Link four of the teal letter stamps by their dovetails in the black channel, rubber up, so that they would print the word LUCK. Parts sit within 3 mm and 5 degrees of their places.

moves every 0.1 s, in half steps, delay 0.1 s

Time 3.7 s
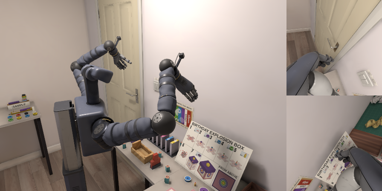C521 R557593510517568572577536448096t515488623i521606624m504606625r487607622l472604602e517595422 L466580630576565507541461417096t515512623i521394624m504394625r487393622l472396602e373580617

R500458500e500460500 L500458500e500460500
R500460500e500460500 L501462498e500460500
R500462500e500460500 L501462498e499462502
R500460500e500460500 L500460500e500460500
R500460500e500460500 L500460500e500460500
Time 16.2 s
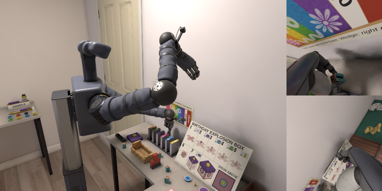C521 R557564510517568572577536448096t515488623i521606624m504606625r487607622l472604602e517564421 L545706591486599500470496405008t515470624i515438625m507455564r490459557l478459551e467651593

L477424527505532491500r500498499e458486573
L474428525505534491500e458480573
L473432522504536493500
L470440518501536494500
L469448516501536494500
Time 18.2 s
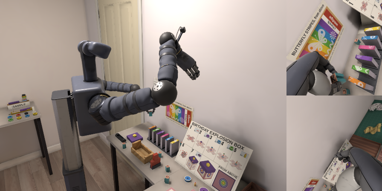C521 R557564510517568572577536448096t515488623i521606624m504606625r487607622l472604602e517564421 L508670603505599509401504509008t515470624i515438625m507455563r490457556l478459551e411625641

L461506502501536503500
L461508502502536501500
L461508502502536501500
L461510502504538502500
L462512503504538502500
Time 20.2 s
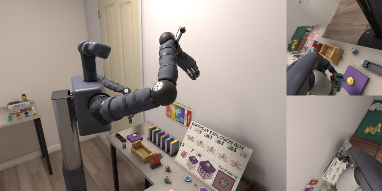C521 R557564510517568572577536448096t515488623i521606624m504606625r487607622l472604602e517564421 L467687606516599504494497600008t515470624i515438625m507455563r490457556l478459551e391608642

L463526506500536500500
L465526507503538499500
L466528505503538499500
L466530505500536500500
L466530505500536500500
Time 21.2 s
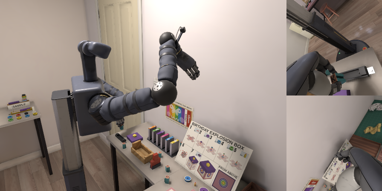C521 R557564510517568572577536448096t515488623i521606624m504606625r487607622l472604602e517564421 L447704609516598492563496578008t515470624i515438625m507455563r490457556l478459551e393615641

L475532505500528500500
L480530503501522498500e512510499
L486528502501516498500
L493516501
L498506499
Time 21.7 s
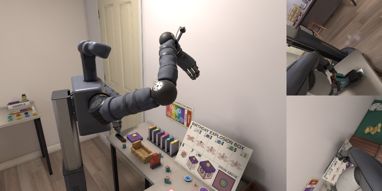C521 R557563510517568572577536448096t515488623i521606624m504606625r487607622l472604602e517564421 L442712610516598489577495563008t515470624i515438625m507455563r490457556l478459551e394617641

L500500500502500501500
hold
hold
L501504503497500501500
L500510504
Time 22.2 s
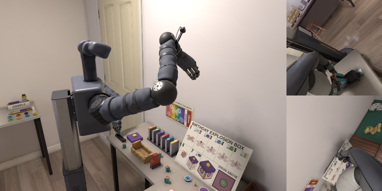C521 R557564510517568572577536448096t515488623i521606624m504606625r487607622l472604602e517564421 L441712610515598490578495562008t515470624i515438625m507455563r490457556l478459551e395618641

L500512504
L499512502498498499500
L500510500
L500510500
L500512500
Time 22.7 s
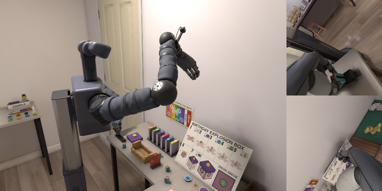C521 R557564510517568572577536448096t515488623i521606624m504606625r487607622l472604602e517564421 L441716611515598488577496563008t515470624i515438625m507455563r490457556l478459551e395620640

L500516500
L499516502
L498512504
L498510504
L498510504
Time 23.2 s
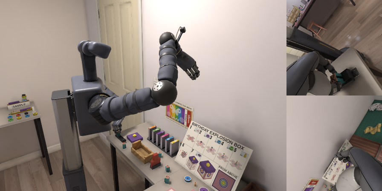C521 R557564509517568572577536448096t515488623i521606624m504606625r487607622l472604602e517564421 L441719611515598488578496563008t514470624i515438626m507455563r490457556l478459551e396622640

L498510504
L498508504
hold
L498504504t504484495
hold
hold
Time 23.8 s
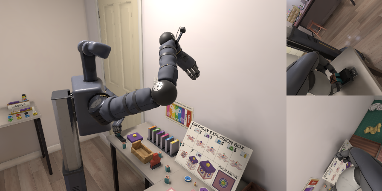C521 R557564509517568572577536448096t515488623i521606624m504606625r487607622l472604602e517564421 L441721611515598488577496563008t514469624i515438626m507455563r490457556l478459551e396623640

L499500502t502492498i501508498
L500498500t499500500i500501500
Lt500501500i500499500
Lt500503500i500497500
Lt500503500i500496500
Lt500508500i500491500m500500502r500501502l500501501
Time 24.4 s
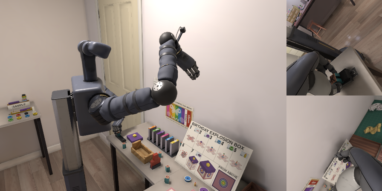C521 R557564510517568572577536448096t515488623i521606624m504606625r487607622l472604602e517564421 L441721611515598488577496563012t514472624i515435626m507455563r490457556l478459551e396623640

Lt501507500m500502506r500504504l501502503
Lt501506500m500500506r500501505l501502505
Lm500500506r500501503
Lm500500505r500499505
L505486496499498502500m500501504l500500502
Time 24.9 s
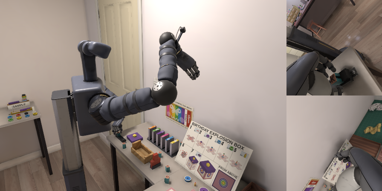C521 R557563510517568572577536448096t515488623i521606624m504606625r487607622l472604602e517564421 L441720611515598488577496563024t515480624i515427626m507455570r490459561l479461556e396623640

L513464489499496502500m500501503
L533454472501490503500r500500502l500500502
L557456451504482505500
L575464438503478506500r500501501l500500502
L580472433503478506500r500501501
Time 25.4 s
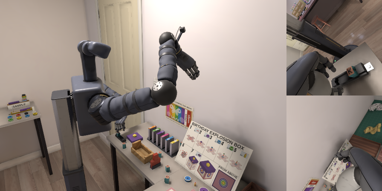C521 R556563510517568572577536448096t515488623i521606624m504606625r487607622l472604602e517564421 L450711603514599491571497571023t515480624i515426626m507457574r490459565l478461558e398623640

L582476432503478506500
L582478432503476506500
L582482432503476508500l501500500e573540481
L582484432503476508500
L584488433503476506500
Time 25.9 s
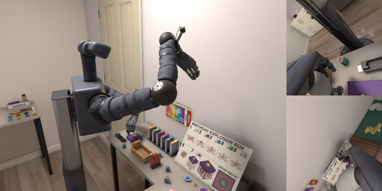C521 R557563510517568572577536448096t515488623i521606624m504606625r487607622l472604602e517564421 L473705585508600496554499584023t515480624i515426626m507457574r490460566l479461559e415635636

L584492433503476506500
L585496431503476508500
L585500431503476508500
L582506432501478507500
L582510432502478505500
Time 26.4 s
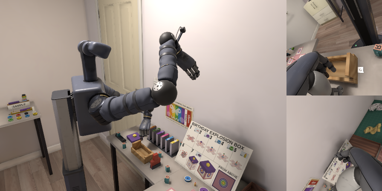C521 R557564510517568572577536448096t515488623i521606624m504606625r487607622l472604602e517564421 L496704566500600500534500594023t515480624i515426626m507457574r490460566l479461559e437645626

L584514433502476505500
L583516435502476505500
L576518440501478507500
L569520446500482504500e558502440
L551524459501486503500
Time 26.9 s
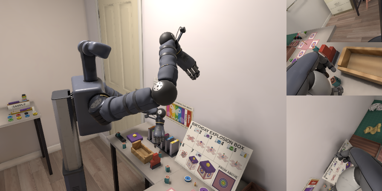C521 R557564509517568572577536448096t515488623i521606624m504606625r487607622l472604602e517564421 L518708549493600500513501599023t515480624i515426626m507457574r490460566l479461559e457650608

L532528474502490501500
L515522488500494500500
L505510496
hold
hold
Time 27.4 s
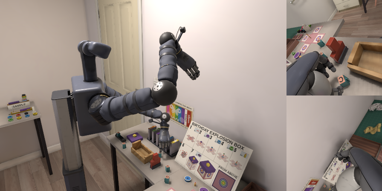C521 R557564510517568572577536448096t515488623i521606624m504606625r487607622l472604602e517564421 L524713544491600500506500600023t515480624i515426626m507457574r490460566l479461559e464650599

Li500503499
L500510500500502500500t500498500i500504499
L500522500t501493499i501509498m500500499r500500499l500500499
L498528499t500499500i500501500m499500500r500500501l500500501
L499528502502500501500t501493499i501506499m500500499r500500499l500500499
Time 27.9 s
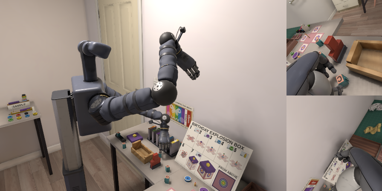C521 R557564509517568572577536448096t515488623i521606624m504606625r487607622l472604602e517564421 L524717544492600500507501600017t515477624i516432624m507457573r490460565l479461559e464651598

L499524502t500502501i499497501m500500501r500500501l500500501
L498518499t500496500i500503500m500499500r500500499l500500499
Lt499502501i499496501m500500501r500500501l500500501
L500502500t500501500
hold
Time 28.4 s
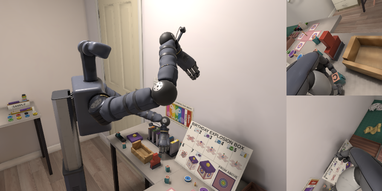C521 R557564509517568572577536448096t515488623i521606624m504606625r487607622l472604602e517564421 L524721544491600501507500600017t515476624i515430625m506457574r490460566l479461560e464653596

hold
Lt500495500i500504500
Lt500495500i500505500
Li500505500
Lt500496500i500506500
Lt500496500i500506500
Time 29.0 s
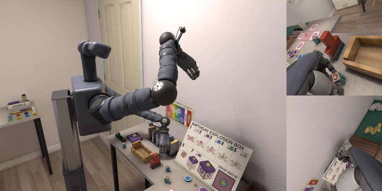C521 R557564509517568572577536448096t515488623i521606624m504606625r487607622l472604602e517564421 L524721544491600501507500600010t515471624i515435626m507457574r490460566l478461560e464653596

hold
Lt500497499i501505498r500500499l500500499
Lt501490497i502511496m500500497r500500497l500500498
Lt502484495i503516494l501500497
Lt501483495m500500497r500500497
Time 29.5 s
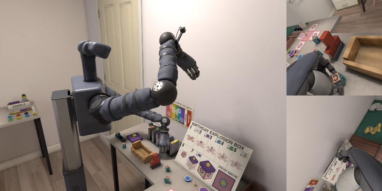C521 R557564509517568572577536448096t515488623i521606624m504606625r487607622l472604602e517564421 L524721544491600501507500600008t515471624i516438625m507456573r490460565l478461559e464653596

Lt501482495i502516495m500500497r500500497l501499497
Lm500500497r500500497
Lt502483495m500500497r500500497l501500498
L499496502m500500497r500500497l500500498
L495478504500494500500
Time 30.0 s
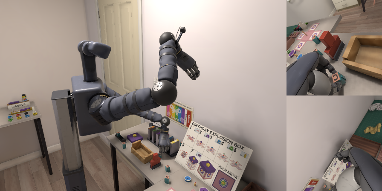C521 R557564509517568572577536448096t515488623i521606624m504606625r487607622l472604602e517564421 L524721544491600501507500600007t515470624i515438625m507456568r490460560l479460555e464653596

L488456510501488498500i503517494m500500497r500499497l500500498
L477446518501478498500
L467446524501468498500m500500497l500499498
L463452528501464498500
L462458530500464500500m500499498r499499499e443486563
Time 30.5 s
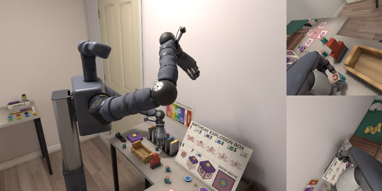C521 R557564510517568572577536448096t515488623i521606624m504606625r487607622l472604602e517564421 L519709548493600500488499599007t515470624i516438625m507456564r491459557l479460552e456652607

L459466531502464501500
L459472531502464501500
L458478533500464500500r500499499l500499499
L457480534500464500500
L455484535499464502500
